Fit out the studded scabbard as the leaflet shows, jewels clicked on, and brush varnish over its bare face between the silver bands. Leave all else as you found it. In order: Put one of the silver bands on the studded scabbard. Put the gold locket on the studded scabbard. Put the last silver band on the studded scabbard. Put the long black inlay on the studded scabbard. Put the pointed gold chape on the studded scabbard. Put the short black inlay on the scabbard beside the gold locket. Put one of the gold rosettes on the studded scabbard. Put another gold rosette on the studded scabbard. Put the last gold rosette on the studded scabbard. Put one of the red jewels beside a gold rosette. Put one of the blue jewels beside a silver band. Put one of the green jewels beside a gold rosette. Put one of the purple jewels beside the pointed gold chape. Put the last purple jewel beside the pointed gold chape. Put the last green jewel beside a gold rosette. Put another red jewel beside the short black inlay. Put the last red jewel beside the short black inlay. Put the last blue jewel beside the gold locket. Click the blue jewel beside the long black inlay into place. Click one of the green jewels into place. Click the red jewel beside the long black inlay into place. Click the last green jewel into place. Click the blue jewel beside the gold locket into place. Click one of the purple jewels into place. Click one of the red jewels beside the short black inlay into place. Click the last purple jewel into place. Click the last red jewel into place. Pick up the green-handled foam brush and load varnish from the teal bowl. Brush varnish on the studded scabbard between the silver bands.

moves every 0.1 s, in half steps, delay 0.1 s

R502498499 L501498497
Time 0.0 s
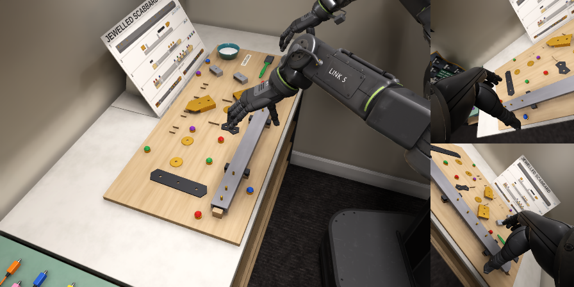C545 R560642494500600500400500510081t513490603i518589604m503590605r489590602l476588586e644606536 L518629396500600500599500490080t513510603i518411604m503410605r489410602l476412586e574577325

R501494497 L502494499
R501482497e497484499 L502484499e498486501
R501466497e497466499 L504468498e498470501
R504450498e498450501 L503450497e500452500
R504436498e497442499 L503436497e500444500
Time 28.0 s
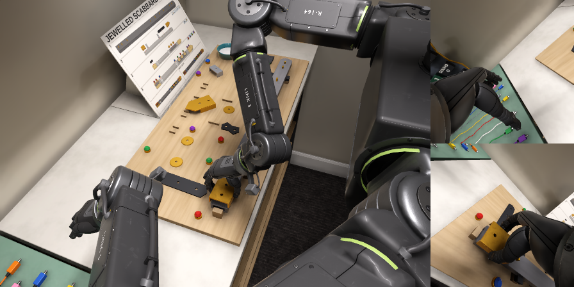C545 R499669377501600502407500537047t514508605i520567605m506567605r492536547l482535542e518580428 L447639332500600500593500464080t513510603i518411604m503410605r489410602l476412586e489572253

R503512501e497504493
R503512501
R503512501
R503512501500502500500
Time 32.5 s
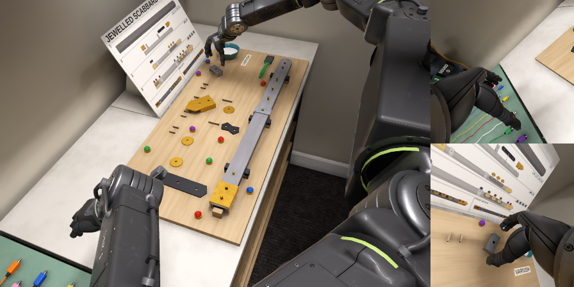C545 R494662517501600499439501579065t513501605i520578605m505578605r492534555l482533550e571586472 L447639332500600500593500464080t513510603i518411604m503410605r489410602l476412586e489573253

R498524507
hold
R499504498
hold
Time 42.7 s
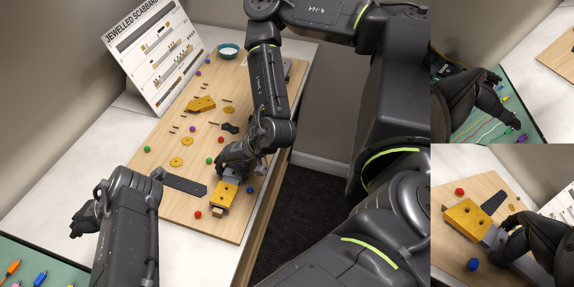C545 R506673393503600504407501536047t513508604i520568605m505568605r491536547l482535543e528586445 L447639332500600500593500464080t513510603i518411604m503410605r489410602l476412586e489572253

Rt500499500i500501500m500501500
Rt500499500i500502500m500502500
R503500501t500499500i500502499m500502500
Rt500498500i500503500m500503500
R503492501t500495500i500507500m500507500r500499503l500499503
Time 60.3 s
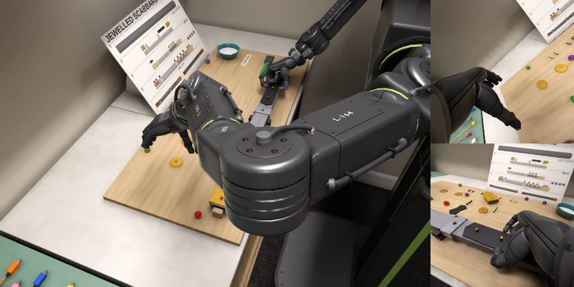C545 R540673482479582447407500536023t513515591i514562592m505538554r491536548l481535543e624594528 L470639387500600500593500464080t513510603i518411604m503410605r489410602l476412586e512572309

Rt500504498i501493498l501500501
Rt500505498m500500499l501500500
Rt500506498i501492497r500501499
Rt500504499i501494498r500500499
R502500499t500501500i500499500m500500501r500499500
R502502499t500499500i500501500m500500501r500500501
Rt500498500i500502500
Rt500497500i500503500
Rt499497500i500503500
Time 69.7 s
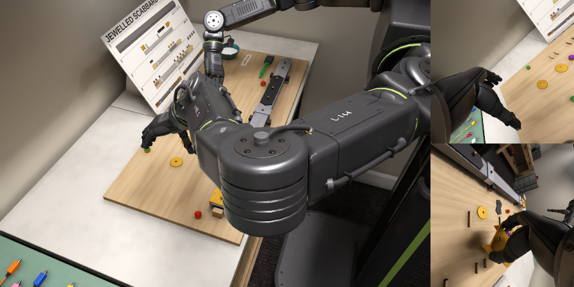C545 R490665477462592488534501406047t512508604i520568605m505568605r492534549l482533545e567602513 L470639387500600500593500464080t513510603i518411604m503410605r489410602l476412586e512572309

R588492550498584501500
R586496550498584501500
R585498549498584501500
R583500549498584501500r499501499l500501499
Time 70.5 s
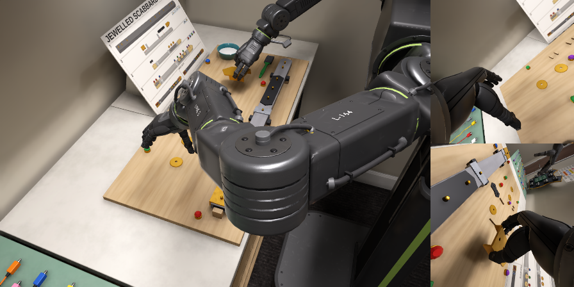C545 R519663496469592525438501421047t512508604i520568605m505568605r491536547l482535543e611591530 L470639387500600500593500464080t513510603i518411604m503410605r489410602l476412586e512572309

R577498550500584500500
R576496552501586502500
R577496554501586502500
R577496554501586502500t500518498i500491499
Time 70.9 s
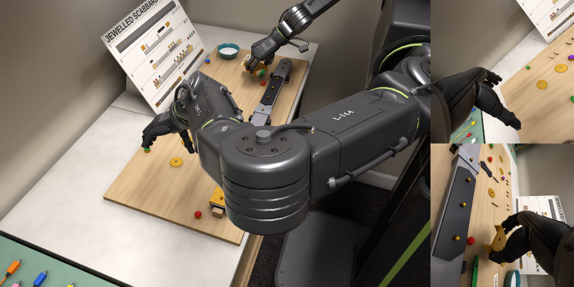C545 R531663503482592535412501453047t512508604i520568605m505568605r491536547l482535543e621591529 L470639387500600500593500464080t513510603i518411604m503410605r489410602l476412586e512572309

R577498554502584499500
R577500554502584499500
R571500552502578499500
R565500546502570499500
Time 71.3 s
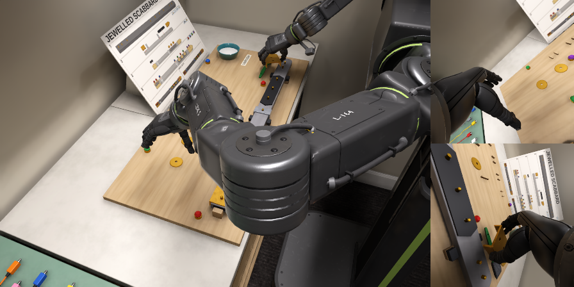C545 R544663513500592540400500500047t512508604i520568605m505568605r491536547l482535543e628589528 L470639387500600500593500464080t513510603i518411604m503410605r489410602l476412586e512572309

R550506536501556497500
R535516523501536497500
R520518512501520497500
hold
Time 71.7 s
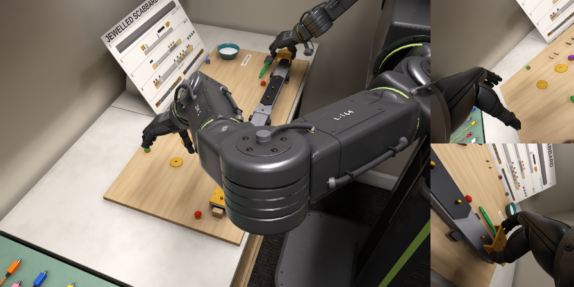C545 R554664519513592538406500534047t511508604i521568605m505568605r491536547l482535543e630589528 L470639387500600500593500464080t513510603i518411604m503410605r489410602l476412586e512572309

R503506501
hold
hold
hold
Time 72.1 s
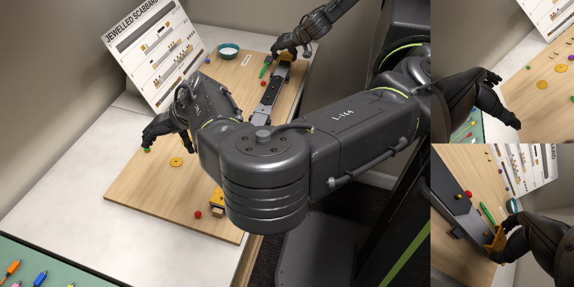C545 R555666520515591537407500537047t511508604i521568605m505568605r491536547l482535543e629589528 L470639387500600500593500464080t513510603i518411604m503410605r489410602l476412586e512572309

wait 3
R501498497
hold
hold
Rt502518498i499491499m500492498
hold
hold
R502494499t501509500i499495500m500496500
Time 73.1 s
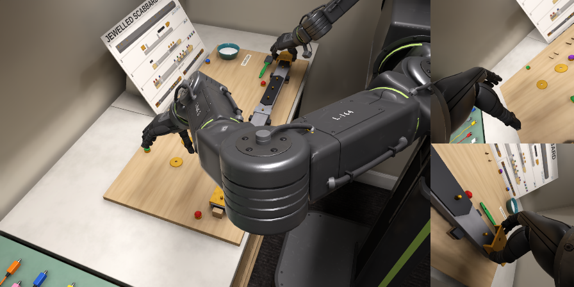C545 R555666520515591538407500537047t512508604i520568605m505568605r491536547l482535543e629590528 L470639387500600500593500464080t513510603i518411604m503410605r489410602l476412586e512572309

R502488499t499500500i501500500m500500501
R502478499t499499500i500501500m500501500
R501470497t500499500i500502500m500502500
R501464497t500499500i500502500m500502499
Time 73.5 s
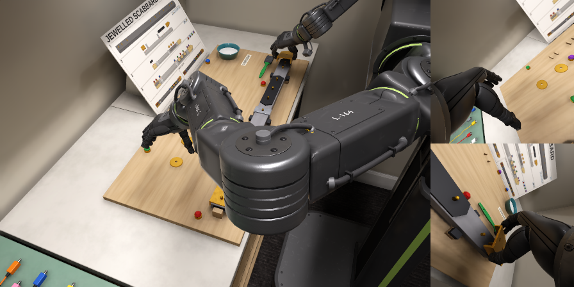C545 R555663520515591538407500537051t511506605i521569605m505569606r491536547l482535543e629589528 L470639387500600500593500464080t513510603i518411604m503410605r489410602l476412586e512572309

R501464497t500498500i500503500m500503500
R502472499t500493500i500508500m500508500r500500502l500500502
R502480499t501495500m500507500r500499503l500499503
Rr501498504l500498505
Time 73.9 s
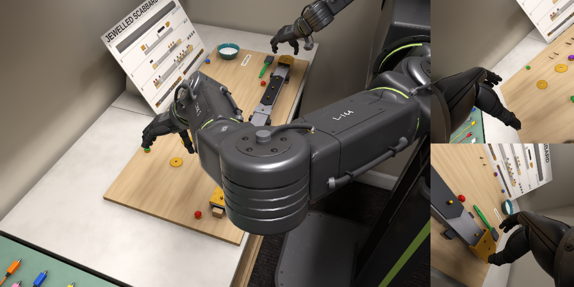C545 R555658520515591537407500537063t512501605i521576606m505577606r491535549l481534545e631587527 L470639387500600500593500464080t513510603i518411604m503410605r489410602l476412586e512572309

Rr500499505
Rr500500503l500500502
Rr500501503l501500501
Rr500500502l501500501
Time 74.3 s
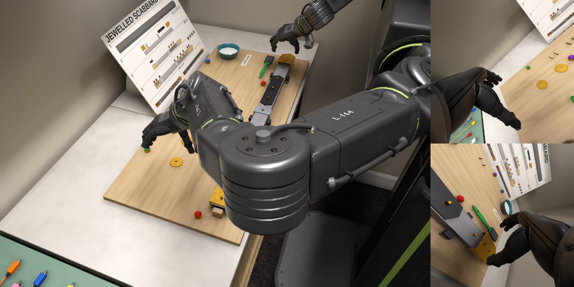C545 R555657520515591538407501537065t512501605i521578605m505578605r492534553l482533548e632586527 L470639387500600500593500464080t513510603i518411604m503410605r489410602l476412586e512572309

Ri499500500
R503498501498502501500l500500501
R503500501495502504500l500500501
R504500505490500506500r500500501
R507500508482500509500
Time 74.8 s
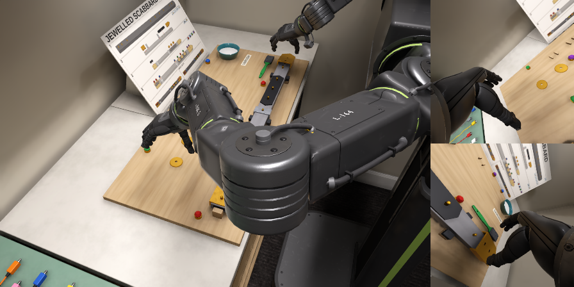C545 R555657520514592535407500538065t513500605i520578605m505578605r492534555l482533550e633586527 L470639387500600500593500464080t513510603i518411604m503410605r489410602l476412586e512572309

R509502512475500512500
R510502515469500514500
R511502517468498517500e544476485
R511502517466498517500e543482483
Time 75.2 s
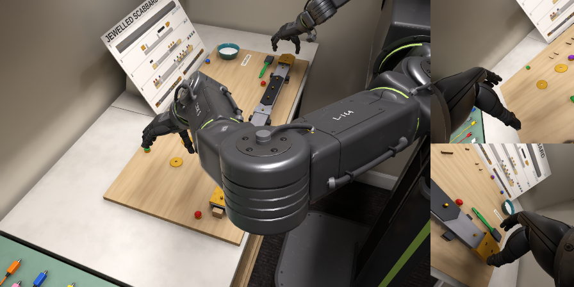C545 R556658522508598520407500537065t513500605i520578605m505578605r492534556l482533550e639581525 L470639387500600500593500464080t513510603i518411604m503410605r489410602l476412586e512572309

R509502518466500517500
R511504517464500518500
R511504517466500517500
R511504517466500517500
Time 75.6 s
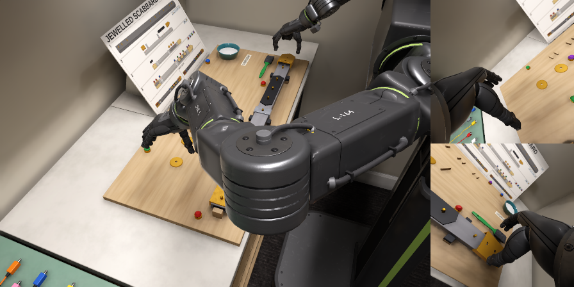C545 R557659524498600500407498537065t513500605i520578605m505578605r492534556l482533550e645579522 L470639387500600500593500464080t513510603i518411604m503410605r489410602l476412586e512572309

R509504513470500516500
R509502513473500513500
R506506510478500511500
R503512507486500508500
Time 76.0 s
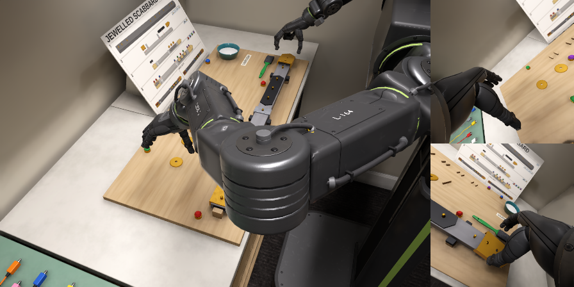C545 R558660526491599485407497537065t513500605i520578605m505578605r492534556l482533550e646577521 L470639387500600500593500464080t513510603i518411604m503410605r489410602l476412586e512572309

R501514504
hold
hold
hold
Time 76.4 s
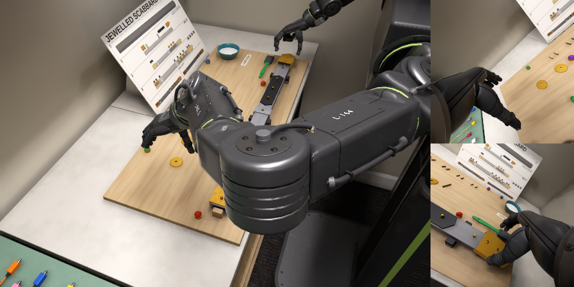C545 R558662527488597481407496537065t513500605i520578605m505578605r492534556l482533550e645577522 L470639387500600500593500464080t513510603i518411604m503410605r489410602l476412586e512572309

hold
R502512499
R502524499500498500500
R502540499
R502546499
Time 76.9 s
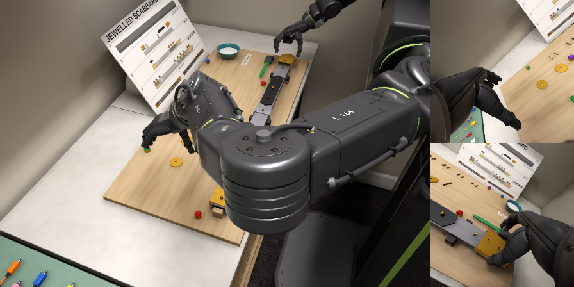C545 R558664527489597481407497537065t513500605i520578605m505578605r492534556l482533550e644577522 L470639387500600500593500464080t513510603i518411604m503410605r489410602l476412586e512572309

R501542497
R502530499t500503500i500498500m500497500
R501518497t500505500i500495500m500495500
hold
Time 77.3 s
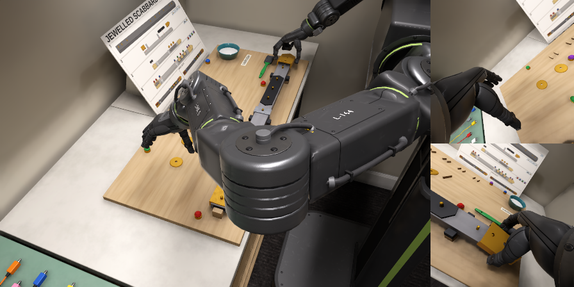C545 R558671527489597480407497537062t513502605i520577605m505577605r492534556l482533550e642581524 L470639387500600500593500464080t513510603i518411604m503410605r489410602l476412586e512572309

R502504499t500505500i500495500m500495500
Rt500505500i500495500m500495500
Ri500495500m500495500
Rt500504500i500499500m500495500
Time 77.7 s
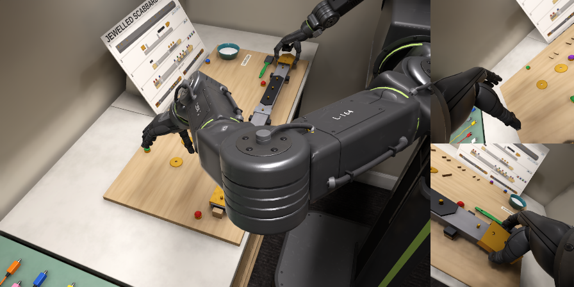C545 R558672527489597481407496537051t513508605i520571605m505571606r492534556l482533550e641582524 L470639387500600500593500464080t513510603i518411604m503410605r489410602l476412586e512572309

R501498497i500499500m500498500
Rt500510500i500496500m500496499r500500498l500500499
Rt501516498i500492499m500493498l501500498
Rt501517498m500492498r500500497
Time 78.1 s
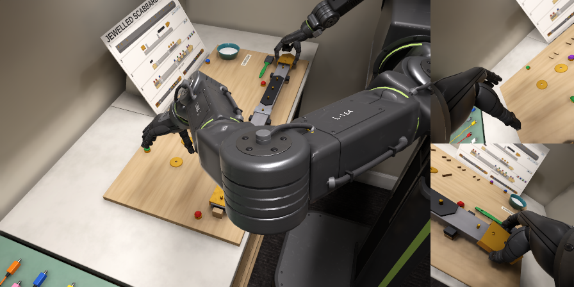C545 R558672527489597481407497537048t513509605i520569605m505569605r492534554l482533549e641582524 L470639387500600500593500464080t513510603i518411604m503410605r489410602l476412586e512572309

Rt501517497i499491499m500491498l501500498
Rr500500498l501500498
R501494497r500500498
R501484497t501517498r500500498l500500498
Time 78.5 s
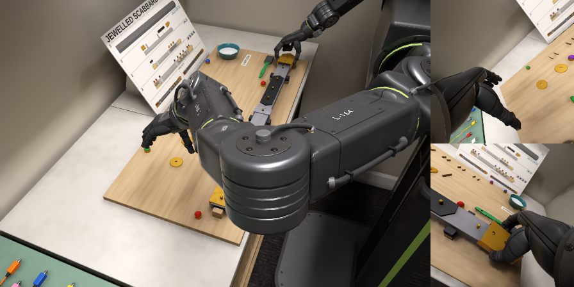C545 R558672527489597481407497537047t513509604i520569605m505569605r492534552l483533547e641582524 L470639387500600500593500464080t513510603i518411604m503410605r489410602l476412586e512572309

R501468497504498499500
R499448496507498497500r500500498l500500498
R496446491512498493500
R494460485518498486500
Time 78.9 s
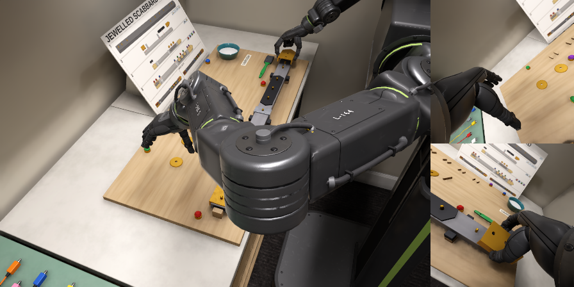C545 R558666527490598483407497536047t513509604i520569605m505569605r492534550l482533545e643579523 L470639387500600500593500464080t513510603i518411604m503410605r489410602l476412586e512572309

R492482484522498485500r500501498l500501499
R491498487520498486500
R492508490515500490500
R498514494510500494500
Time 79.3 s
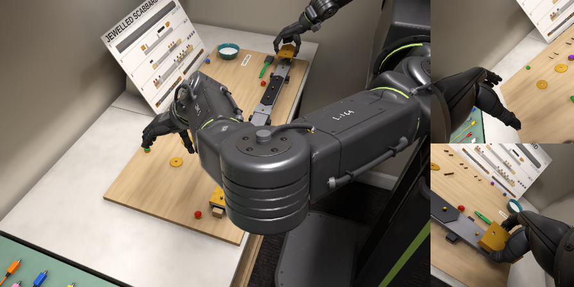C545 R557663525498600494406500535047t513509604i520569605m505569605r492535548l482534543e643579523 L470639387500600500593500464080t513510603i518411604m503410605r489410602l476412586e512572309

R500516496
hold
hold
hold
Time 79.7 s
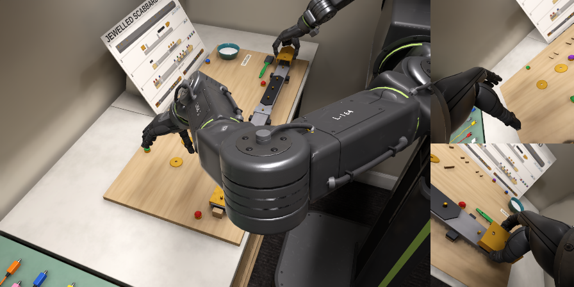C545 R556666525500600497406501535047t513509604i520569605m505569605r492535548l482534543e641581524 L470639387500600500593500464080t513510603i518411604m503410605r489410602l476412586e512572309

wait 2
R500500496
R499502492
R498504488498500501500
R497504486
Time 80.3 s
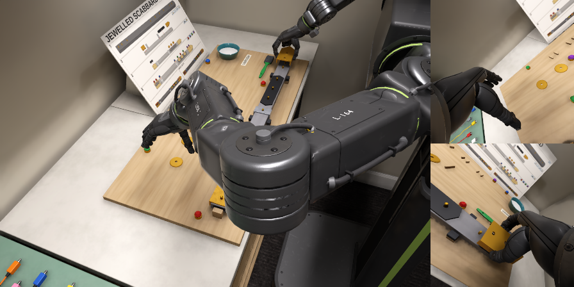C545 R556666524500600497406501535047t513509604i520569605m505569605r492535548l482534543e641581524 L470639387500600500593500464080t513510603i518411604m503410605r489410602l476412586e512572309

R497504486
R497504486
R499504487501500502500
R499504487
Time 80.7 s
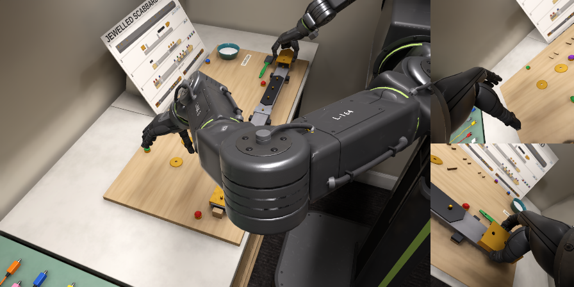C545 R555667522500600496406501535047t513509604i520569605m505569605r492535548l482534543e640582524 L470639387500600500593500464080t513510603i518411604m503410605r489410602l476412586e512572309

R499504487
R498504488
R498504490
R500506494
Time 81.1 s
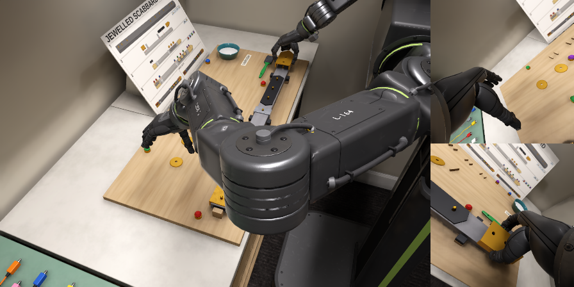C545 R555668520499600497406500535047t513509604i520569605m505569605r492535548l482534543e639582525 L470639387500600500593500464080t513510603i518411604m503410605r489410602l476412586e512572309

R501506497
R502508499
R501506497
R501506497
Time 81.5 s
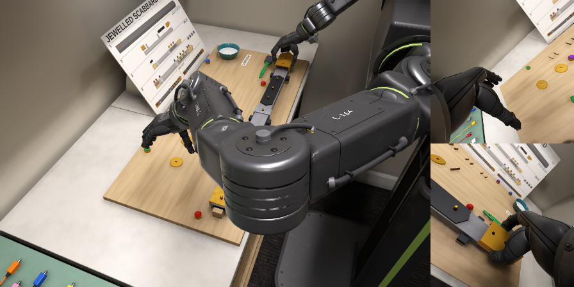C545 R555669520499600497406500535047t513509604i520569605m505569605r492535548l482534543e639583525 L470639387500600500593500464080t513510603i518411604m503410605r489410602l476412586e512572309

R501506497
R502508499
R502508499
R502510499
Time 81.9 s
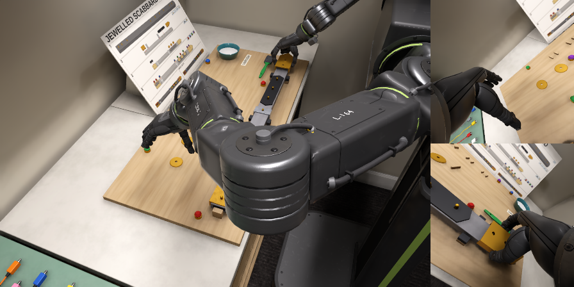C545 R555671520499600497406500535047t513509604i519569605m505569605r492535548l482534543e638584525 L470639387500600500593500464080t513510603i518411604m503410605r489410602l476412586e512572309

R502510499
R502510499
R501508497
hold
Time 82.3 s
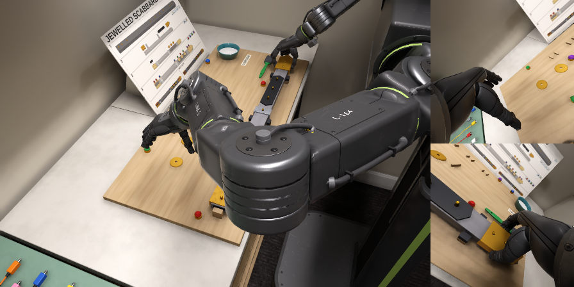C545 R555673520499600497406500535047t513509604i520569605m505569605r492535548l482534543e637584526 L470639387500600500593500464080t513510603i518411604m503410605r489410602l476412586e512572309

hold
R502498499
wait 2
Lm500501500
Li498500500m500513500r500507501l500501501
Li497500500m500540488r500532497l501517506
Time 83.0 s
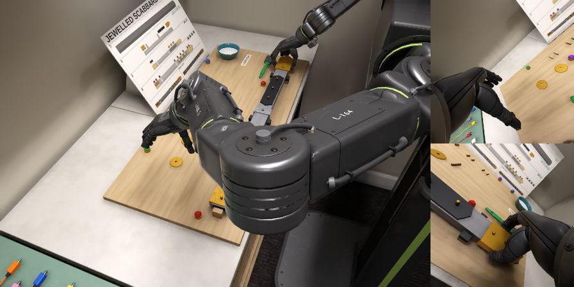C545 R555673520499600497406500535047t513509604i519569605m505569605r492535548l482534543e637584526 L470639387500600500593500464080t513510603i518411604m503411605r489410602l476412586e512572309

Li496500500m501546471r501553476l505544499
Li497500500m502534461r502545458l506552476
Lm502514470r501522461l504534460
Lm501504485l501511470
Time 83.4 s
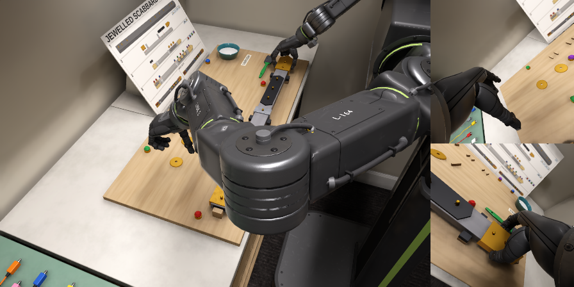C545 R555673520499600497406500535047t513509604i519569605m505569605r492535548l482534543e637584526 L470639387500600500593500464062t513510603i513411604m505461571r491466570l482464575e512572309

Lr500500492l500499486
Lr500499497l500500495
Rt500509500i500496500m500496500 L506500504500504500500t500495501i500505501r500500497l500500497
R502500499t501500500i500499500m500499500 L511504513502514499500t500491500i500511497
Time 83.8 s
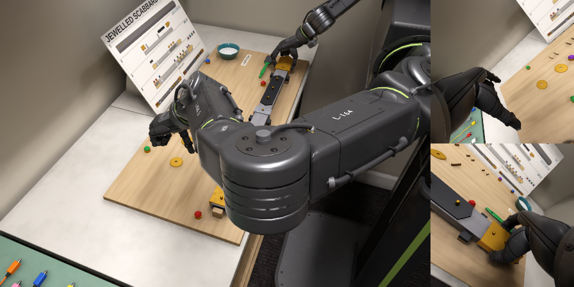C545 R555673520499600497406500535048t513509604i520569605m505569605r492535548l482534543e637584526 L470639388500600500593500464058t513509604i513413605m505463563r491466556l482468551e512572309

R502502499t500499500i500501500m500501500 L523508532504530499500t500489495i500512492
Rt500499500i500502500m500502500 L535514553506550498500t500487488i500510488
Rt500499500i500503500m500502500 L548518574507568495500t500488488i500509489
Rt500498500i500503500m500503500 L555522586507580495500t500489491i500509494
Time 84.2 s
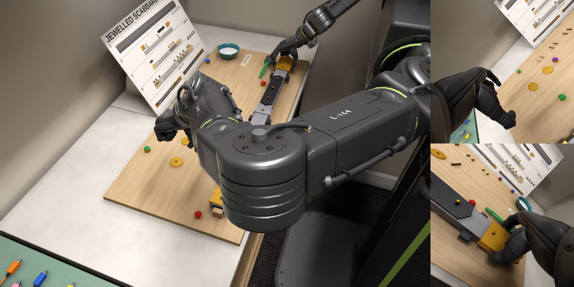C545 R555673520499600497406500535052t513507604i520571605m505571605r492535548l482534543e637584526 L474641393501600501585500447036t513495596i513428596m505463563r491467555l482467551e511573310

R499492498t500494500i500505500m500505500r500500502l500500501 L558524594508586493500t500495499i500505499m500500499l501500499
R501482497t500495500m500505500r500499505l500499504 L561526597508588493500t500502500i500499499m500501500
R499462498 L562524598507588491500t500498499i500501499m500501500e459504578
R500438500 L562524598505588492500t500491497i501509497m500500499e458518587
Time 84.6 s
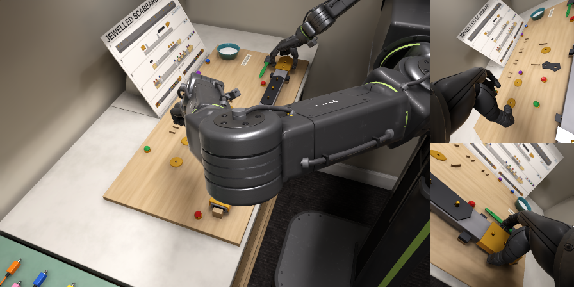C545 R555672520499600497406500535061t513502605i520576605m505576605r492534551l482533546e637584526 L483645409507600502550499414028t513489592i513434592m505464562r491467555l482467550e506572318

R489418504r500500502l500500501 L560524599505588492500t500501499i500502500m500499500e461536592
R470410512l500500501e518486495 L560524599505590490500t500500499i500500501e463554598
R451420517502500499500r500500502l500500501 L562526600505590490500t500502500i499497501m500500501
R438442522504500499500l500500501 L563524602502590489500
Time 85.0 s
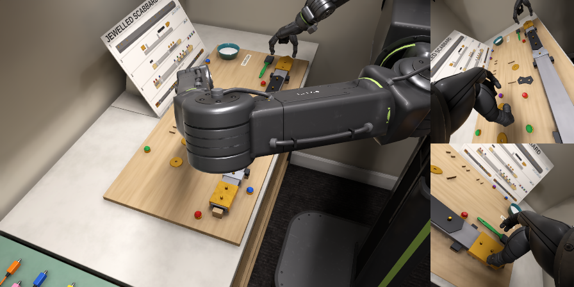C545 R552659521499600497406500535063t513501604i520576605m505577605r492534554l482533548e641581524 L493649425512599498502498400024t513486590i513437592m505463562r491467555l482467550e500576333

R441466520l500500501 L562536598502586489500i500499500
R454482515504500500500r500500501l501500502 L558554589500580489500
R471490509 L548574569502562493500e508576621
L533588541500538496500
